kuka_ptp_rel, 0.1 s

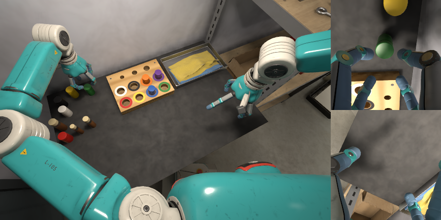R joints 137 26 -115 101 138 -54 55, 370 1 171, 1 0 -100, 95 30 1, 92, tips 0 -53 123, 96 0 108, 0 52 123, -96 0 109. L joints 58 80 -52 70 -89 90 73, 486 565 93, 0 -1 -100, 34 94 -1, 48, tips 0 31 124, 31 0 123, 0 -31 123, -31 0 123. Torso joints 398. Base. Camera 122 248 642, 41 -3 -91, 2 -100 4

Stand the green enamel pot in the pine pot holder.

R: PTP_REL {A1 -0.02, A2 -0.02, A3 0.00, A4 -0.05, A5 0.01, A6 -0.02, A7 -0.02}
R: GRIP(92.4)
L: PTP_REL {A1 0.03, A2 -0.19, A3 -0.06, A4 -0.55, A5 -0.08, A6 -0.05, A7 -0.39}
